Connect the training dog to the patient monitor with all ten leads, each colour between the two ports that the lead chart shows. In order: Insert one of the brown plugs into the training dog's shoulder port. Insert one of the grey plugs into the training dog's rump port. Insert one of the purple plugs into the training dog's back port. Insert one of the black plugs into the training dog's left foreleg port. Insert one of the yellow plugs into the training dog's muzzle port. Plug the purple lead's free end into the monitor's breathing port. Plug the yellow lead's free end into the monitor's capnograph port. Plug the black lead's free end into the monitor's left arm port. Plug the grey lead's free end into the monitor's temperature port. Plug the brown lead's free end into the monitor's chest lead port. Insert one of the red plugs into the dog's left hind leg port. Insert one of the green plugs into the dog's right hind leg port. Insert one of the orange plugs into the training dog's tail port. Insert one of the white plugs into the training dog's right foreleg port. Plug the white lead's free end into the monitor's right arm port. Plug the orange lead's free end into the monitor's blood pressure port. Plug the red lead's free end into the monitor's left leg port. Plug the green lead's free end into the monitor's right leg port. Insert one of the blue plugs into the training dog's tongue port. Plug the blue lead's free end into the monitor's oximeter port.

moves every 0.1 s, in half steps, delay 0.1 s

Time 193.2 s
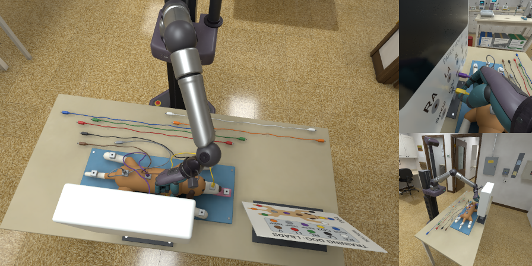C564 R488714290489581443402500519002t516535625i516558625m506545563r490543556l478541551e499632391

Rt502510497i502490497l501500500
Rt504512496i502488496
Rt503514496i502487496
Rt504515495i503485494
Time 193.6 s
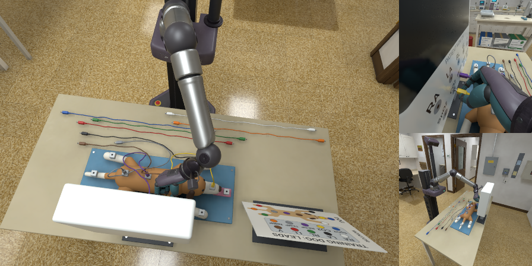C564 R488714290489581443402500519001t515535624i516558625m506545563r490543556l478541551e499633391

Rt504516494i503483493
Rt504517494i503482493
hold
Ri503484494
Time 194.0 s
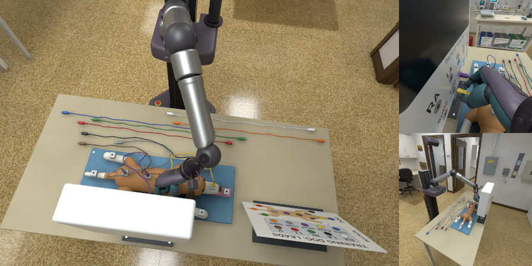C564 R488714290489581443402500519000t515536624i516557625m506545563r490543556l478541551e499633391

hold
hold
R498498508
R499498518e507488508
